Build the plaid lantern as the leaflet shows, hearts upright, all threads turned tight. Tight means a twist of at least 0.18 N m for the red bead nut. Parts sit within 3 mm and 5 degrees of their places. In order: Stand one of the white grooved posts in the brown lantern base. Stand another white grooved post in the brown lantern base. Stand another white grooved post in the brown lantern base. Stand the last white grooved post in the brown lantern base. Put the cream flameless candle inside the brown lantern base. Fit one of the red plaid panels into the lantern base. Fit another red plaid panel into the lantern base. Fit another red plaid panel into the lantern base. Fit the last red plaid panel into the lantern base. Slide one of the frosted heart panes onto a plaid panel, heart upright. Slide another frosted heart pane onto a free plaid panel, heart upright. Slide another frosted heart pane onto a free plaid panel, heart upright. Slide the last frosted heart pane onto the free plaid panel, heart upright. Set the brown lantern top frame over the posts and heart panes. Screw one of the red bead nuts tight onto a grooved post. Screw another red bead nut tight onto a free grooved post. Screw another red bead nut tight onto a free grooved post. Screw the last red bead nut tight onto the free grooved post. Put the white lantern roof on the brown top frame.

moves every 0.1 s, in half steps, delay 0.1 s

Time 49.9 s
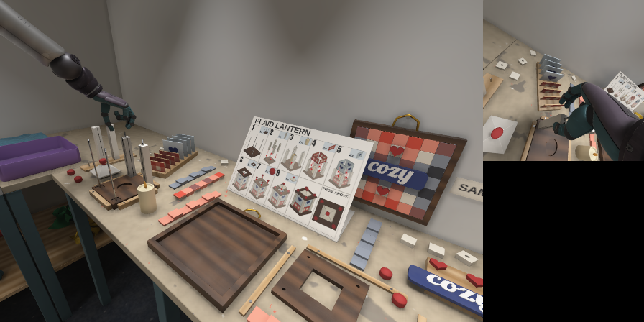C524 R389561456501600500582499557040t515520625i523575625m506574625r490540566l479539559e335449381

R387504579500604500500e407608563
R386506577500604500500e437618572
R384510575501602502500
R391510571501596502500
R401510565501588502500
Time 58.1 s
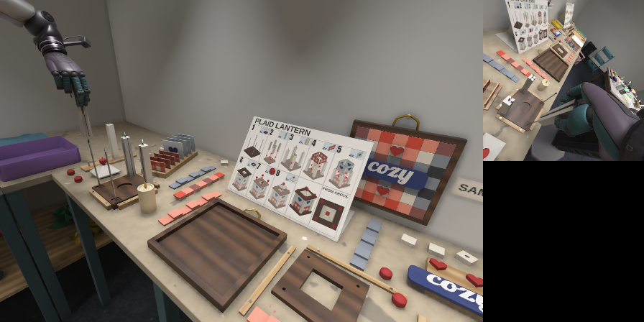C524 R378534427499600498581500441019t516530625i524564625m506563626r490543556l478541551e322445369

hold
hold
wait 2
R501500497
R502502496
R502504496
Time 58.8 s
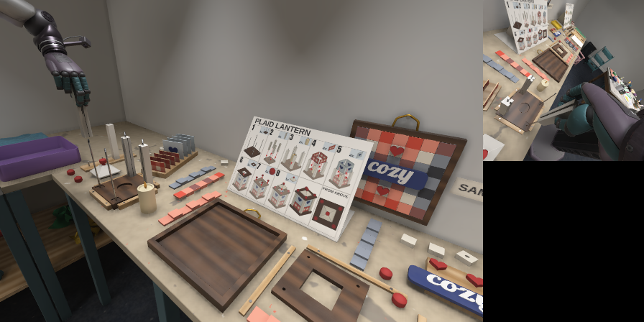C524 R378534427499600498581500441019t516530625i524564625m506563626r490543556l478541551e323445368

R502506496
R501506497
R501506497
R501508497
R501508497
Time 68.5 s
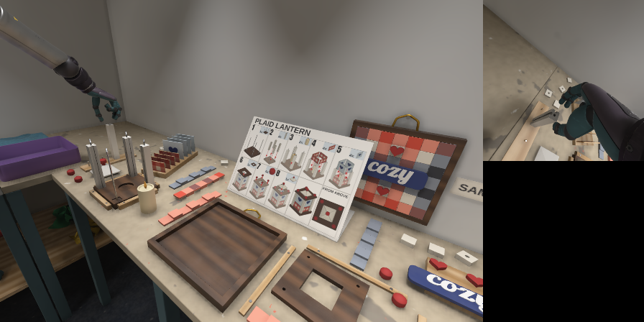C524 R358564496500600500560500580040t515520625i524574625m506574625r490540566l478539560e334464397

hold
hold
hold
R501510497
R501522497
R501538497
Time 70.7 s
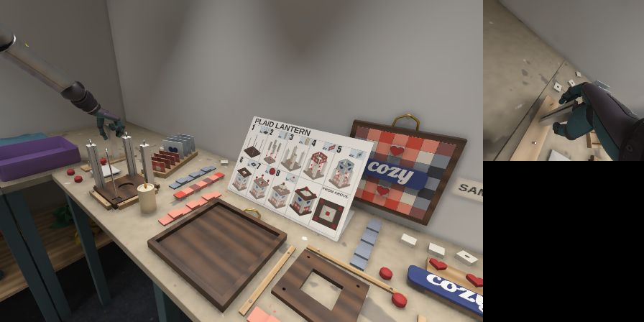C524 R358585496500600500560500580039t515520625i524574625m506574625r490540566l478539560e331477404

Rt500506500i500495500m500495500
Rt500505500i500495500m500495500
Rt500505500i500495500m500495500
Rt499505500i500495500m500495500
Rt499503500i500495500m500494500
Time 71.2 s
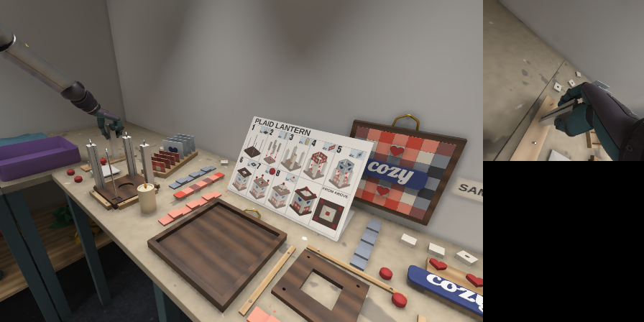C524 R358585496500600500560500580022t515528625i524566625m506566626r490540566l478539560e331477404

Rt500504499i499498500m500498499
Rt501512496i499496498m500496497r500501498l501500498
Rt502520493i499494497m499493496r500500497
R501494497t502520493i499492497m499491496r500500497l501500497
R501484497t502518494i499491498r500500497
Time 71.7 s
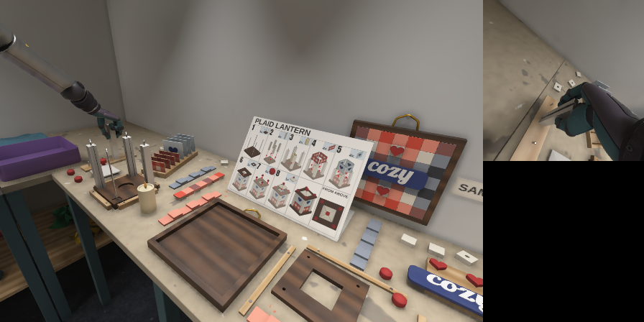C524 R358585496500600500560500580019t515531624i524565625m506565625r490540564l479539558e331477404

R499472496r500500497l501500497
R499456496r500500497
R499452496r500500497l500500498
R501454497m500491497r500501497l500500498
R502466496
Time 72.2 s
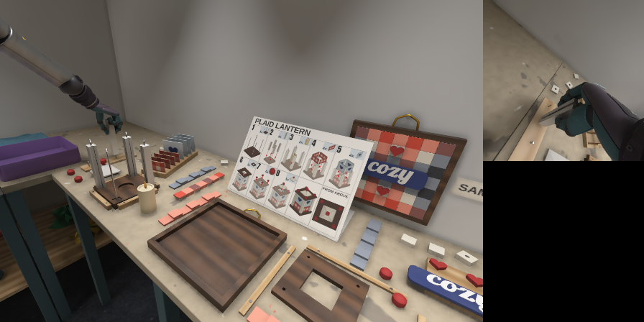C524 R358578496500600500560500580019t516531624i524565625m506565625r490540559l479539554e332473402

R501476497l500501498
R501486497t501517495i498490497r499501498
hold
hold
R501496497r500502499l500501499
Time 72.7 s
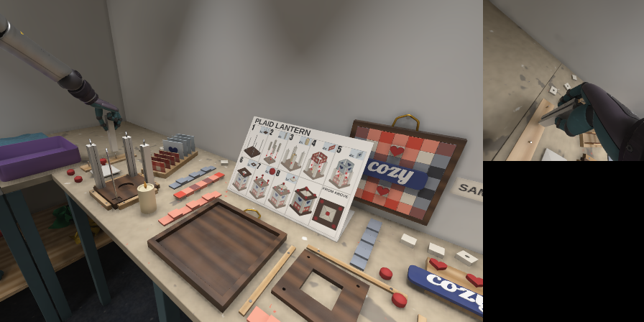C524 R358575496500600500560500580019t515530624i523564625m506564625r490541556l479540552e332471401

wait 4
R514476467
R529454438502500499500
R545430404
R554420386
R558414376
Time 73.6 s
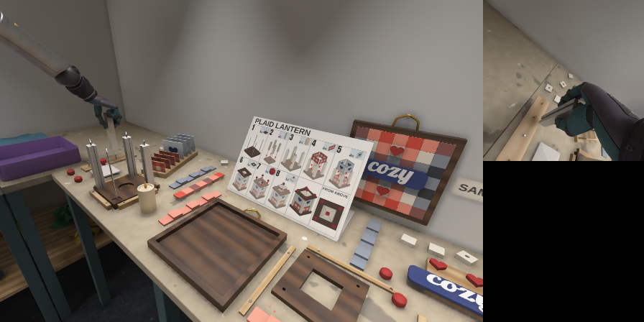C524 R362569489500600501560499580019t515530624i523564625m506564625r490543556l478541551e333463396

R560412372500502500500
R560412372
R561414370500502500500
R562420369
R564426365
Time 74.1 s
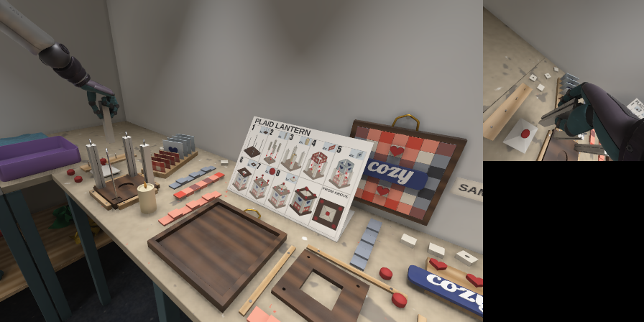C524 R374552464500600501560499580019t515530624i523564625m506564625r490543556l478541551e338444375

R567436361500500500500
R569446357
R568454355502500499500
R570460354
R567464354
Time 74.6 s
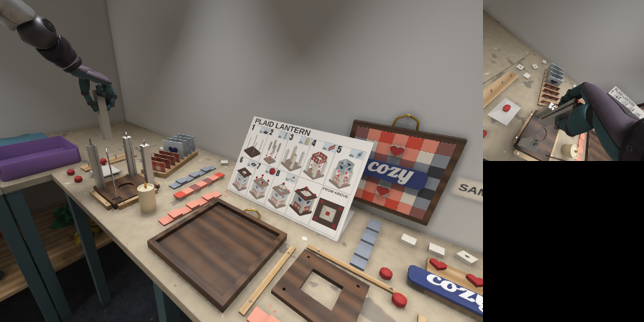C524 R388539437500600502561498580019t515530624i523564625m506564625r490543556l478541551e348432348

R567468358
R553480384500502500500
R538492415
R522500450
R513502472
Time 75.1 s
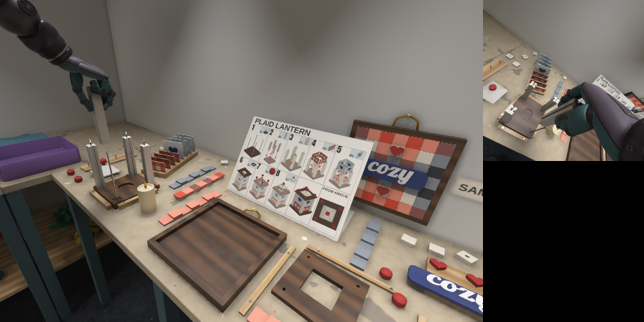C524 R400534411501600503561497579019t515530624i523564625m506564625r490543556l478541551e354430323

R507502486
hold
hold
hold
hold
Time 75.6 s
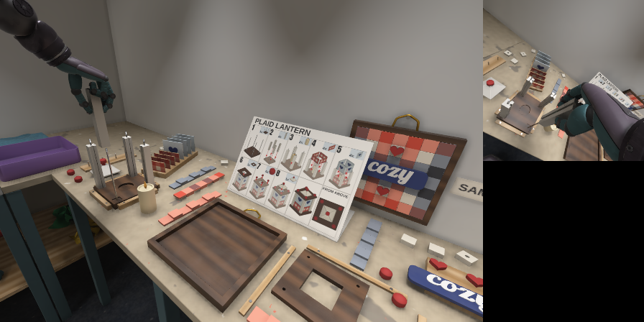C524 R402534408501600503561497579019t515530624i523564625m506564625r490543556l478541551e354430320

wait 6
R503500501499500498500
R504502502499498498500
R503504505
R501506502
R500506500
R501506497
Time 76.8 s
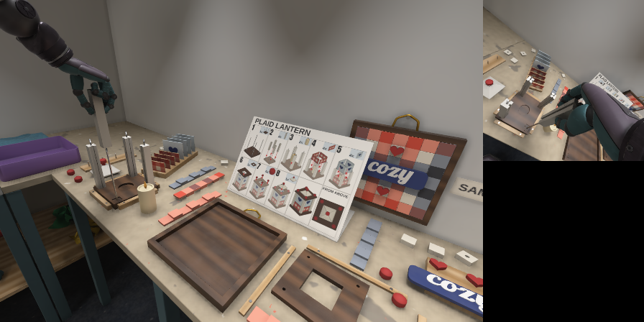C524 R402535409502600502561497580019t515530624i523564625m506564625r490543556l478541551e354430322

R501506497
R501508497
R499508498
R499508498
hold
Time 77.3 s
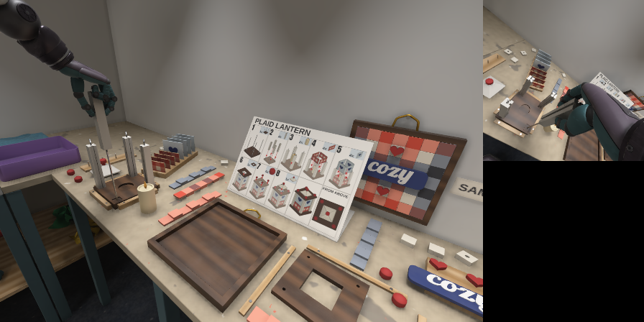C524 R402536409502600502560497580019t515530624i523564625m506564625r490543556l478541551e354430324

R501502497
hold
hold
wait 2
Rt500517495i500491497
hold
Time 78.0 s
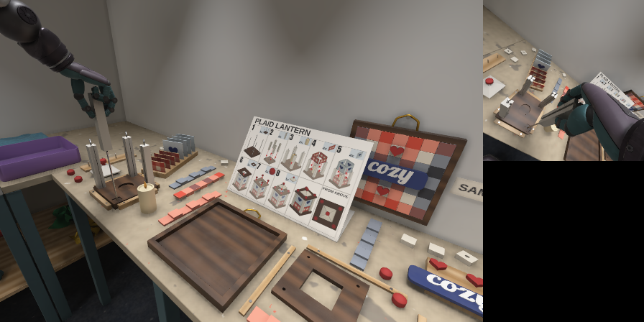C524 R402537409502600502561497580019t515530624i523564625m506564625r490543556l478541551e354430324

hold
R501514497
R499532498
R499552498
R499566498
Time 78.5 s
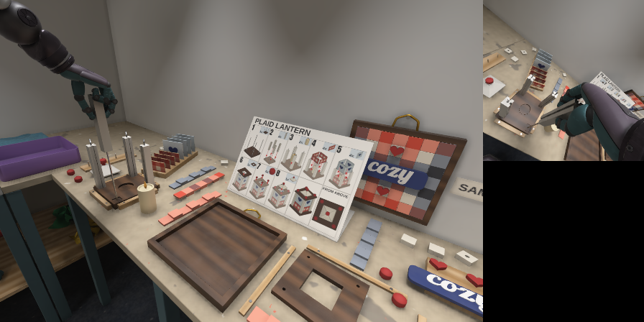C524 R402539408502600502561497580019t514530624i524563625m506564625r490543556l478541551e353430326

R499584496t503518495
R502596496500502500500
R502600496e539520615
R501606497
R499610496t504518494
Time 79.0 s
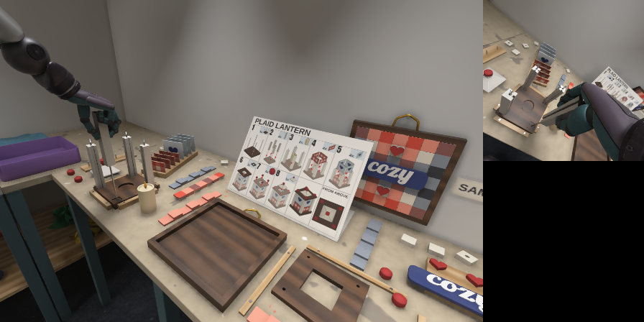C524 R402555409502600502561497579019t514530625i525563625m506564625r490543556l478541551e355431346

R501612497
R501600497
R501582497
R498556494
R499536491
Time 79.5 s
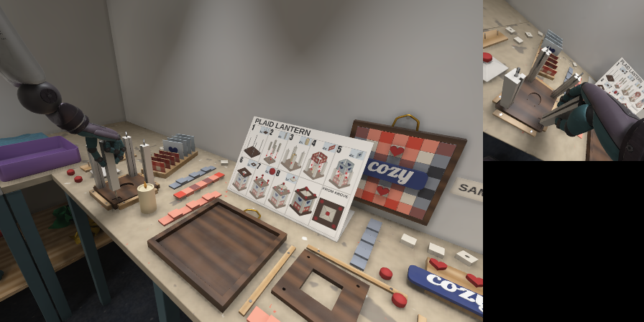C524 R402576409502600502561497579019t515530624i525564625m506564625r490543556l478541551e365441371

R501520490
R502512492
R499508496
R499504498
R497502499
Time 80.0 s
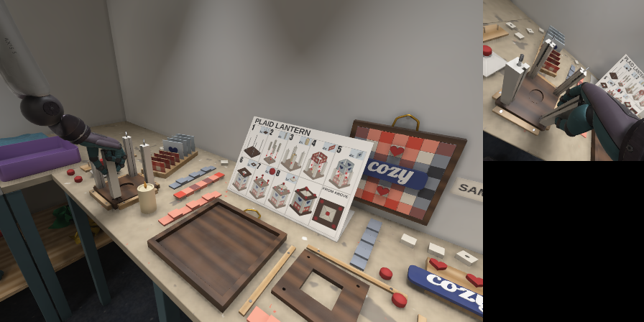C524 R402582408502600503561497579019t515530624i525564625m506564625r490543556l478541551e368445378

R498500501
R499500503
R499500503
R499500503
R498498504
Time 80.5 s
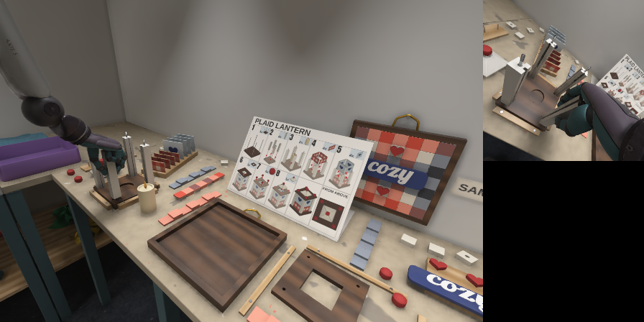C524 R402582409502600502561497579019t515530624i525564625m506564625r490543556l478541551e367446378

R498498504
R499498506t504518495
R499500506
R501500504
R500502500
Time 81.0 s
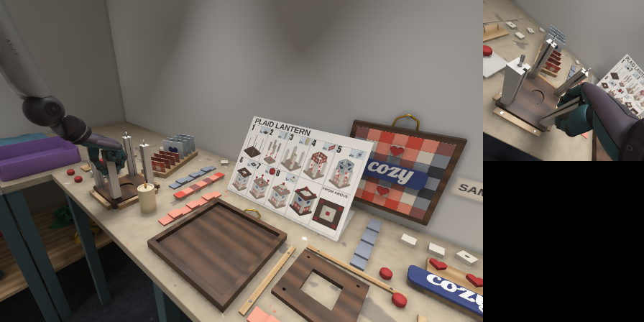C524 R402582409502600502561497579019t515529625i524563625m506563625r490543556l478541551e367446378

R501504497
R499504496
R501504494t505520494i498492498m499493497
hold
hold
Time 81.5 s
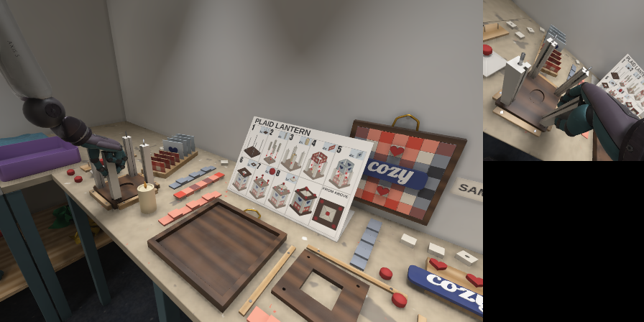C524 R402583409502600502561497579019t516529625i524564625m506563625r490543556l478541551e368446379

R499500496
hold
hold
Rt502518494m500494497
hold
hold
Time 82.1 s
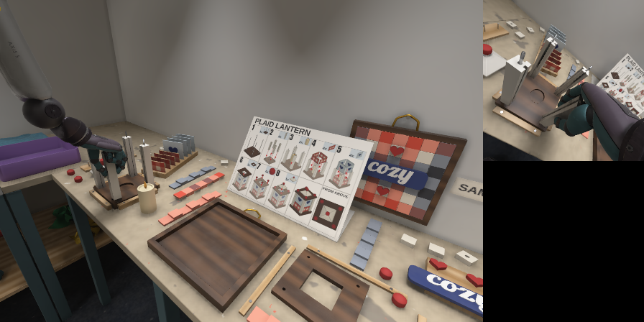C524 R402583409502600502561497579019t517530625i524564625m505563625r490543556l478541551e368447379

hold
R501500497
R501502497t501518494
R501504497
R501506497
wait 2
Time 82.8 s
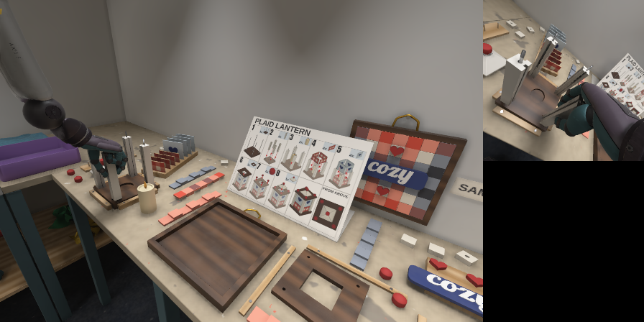C524 R402584409502600502561497579019t516530624i524564625m505564625r490543556l478541551e368447380

hold
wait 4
R499502498
R499504498t501518495i498490497
R499506498
R501504497
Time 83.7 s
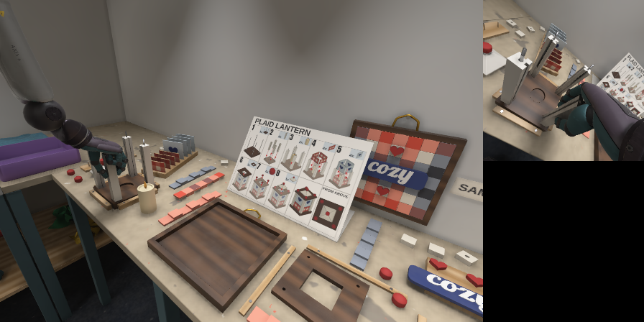C524 R402585409502600502561497579019t515530625i523564625m505564625r490543556l478541551e368448381

R499504496
hold
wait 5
R501498497500496500500
R499492496500492500500
R500492493500492500500
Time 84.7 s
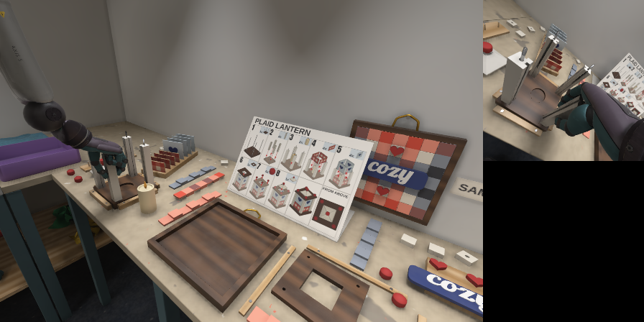C524 R402585409502600502560497580019t515530625i523564625m505564625r490543556l478541551e369448381

R501494490t501518494m501493498
R501500490
R502504492
R499504496
R499504498
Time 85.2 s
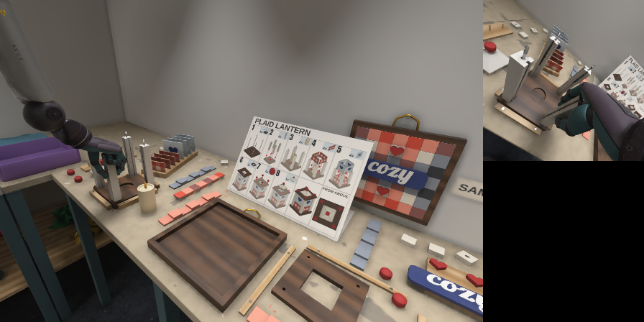C524 R402584408502600503558497581019t515531624i523564625m507564625r490543556l478541551e370448380

R498502501
hold
R499500503
R499500503
R499500503
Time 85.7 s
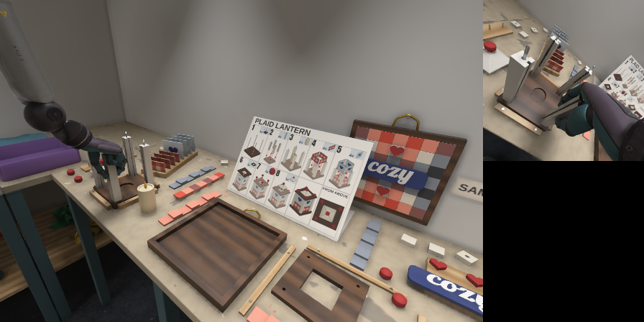C524 R402585408502600502558497581019t514530624i523564625m507564625r490543556l478541551e370448381

R499500506
R499500506
R500500507
R500502507
R501504504
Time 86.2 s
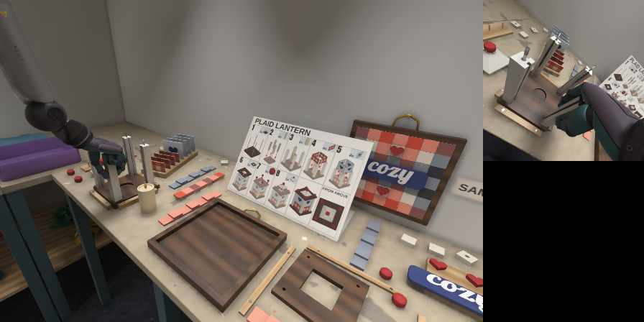C524 R402585409502600502558497581019t513529624i523563625m507563625r490543556l478541551e370448381

R500504500t504519494i500492497m499494497
R499506496
R501506494
R501506494
R501506494
hold
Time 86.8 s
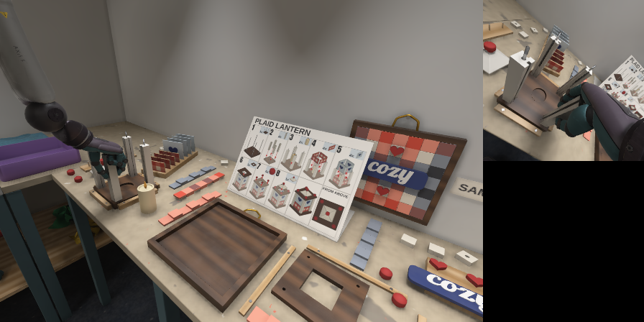C524 R402585409502600502558497581019t514530624i524563625m506564625r490543556l478541551e370448381

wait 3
Rt504518495m499493498
hold
hold
R501498497500506500500
R499492496500512500500
R500492493
R501494490
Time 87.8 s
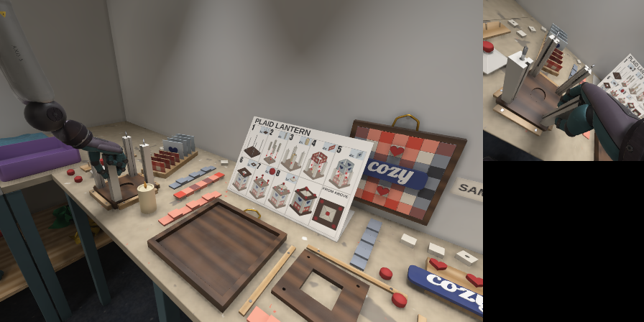C524 R402585409502600502561497579019t515530624i524564625m506564625r490543556l478541551e369448381

R501498490
R502502492
R499504496
R499504498
R498502501
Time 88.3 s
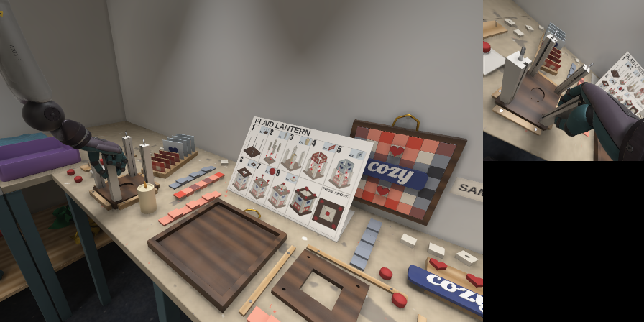C524 R402585408502600502562497578019t516531624i524565625m506564625r490543556l478541551e368448381

R498502501
R499500503
R498500504
R499500506
R499500506
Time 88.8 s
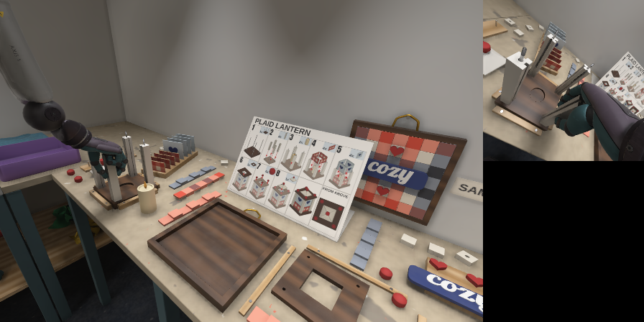C524 R402585409502600502562497578019t515530624i524564625m506564625r490543556l478541551e368448382

R498500508
R498500508
hold
R501502504
R500504500
R501506497
